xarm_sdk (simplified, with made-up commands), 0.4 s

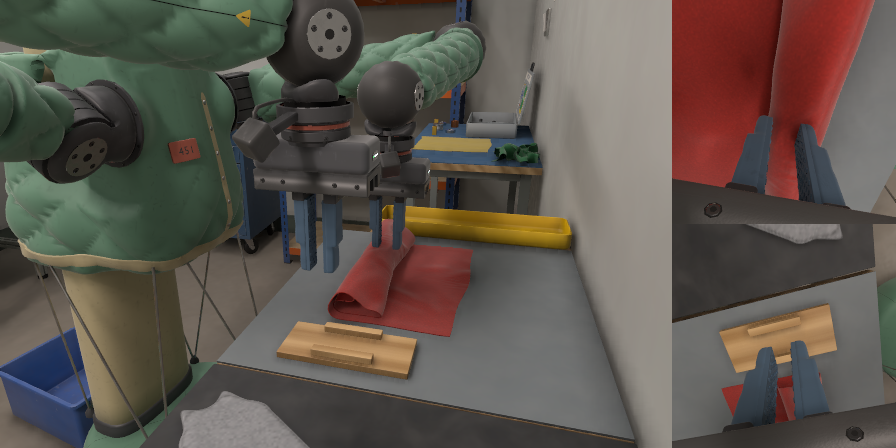R 619 -384 133, 0 0 -100, -99 -10 0, 13. L 607 -141 61, 0 0 -100, -99 -10 1, 20. Base. Camera 824 -785 332, -40 85 -34, 91 42 -2
right.set_servo_cartesian([618.7, -383.9, 133.1, 179.9, 0.0, -84.2])
right.set_gripper_position(100)
left.set_servo_cartesian([607.2, -141.0, 61.2, 179.7, -0.1, -84.2])
left.set_gripper_position(153)
base.move(0.0, 0.0, 0.0)

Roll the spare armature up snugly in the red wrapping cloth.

right.set_servo_cartesian([619.0, -384.1, 133.0, 179.9, 0.1, -84.2])
left.set_servo_cartesian([646.2, -136.8, 69.4, 180.0, -0.1, -84.2])
left.set_gripper_position(152)
base.move(0.0, 0.1, 0.0)
